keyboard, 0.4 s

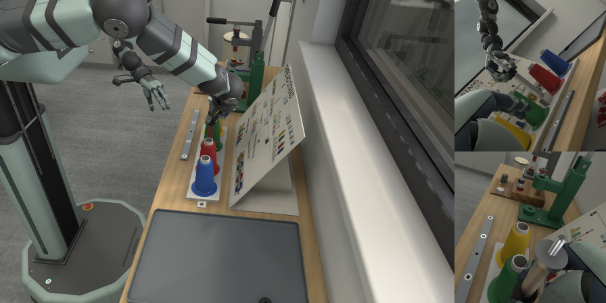R -15 513 789, -44 89 12, 47 11 87, 19, tips 12 25 103, 19 55 104, 5 57 104, -8 34 53. L -200 593 965, 34 87 -36, -61 49 62, 81, tips 13 11 103, 20 -89 104, 5 -89 105, -8 -34 56. Base. Camera 1430, 4 62 78, 100 -7 0

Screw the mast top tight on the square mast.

R> a1 e46 j1 x16 thumb 1 2 0 index 0 -3 0 middle -1 -5 -1 ring 0 0 -2
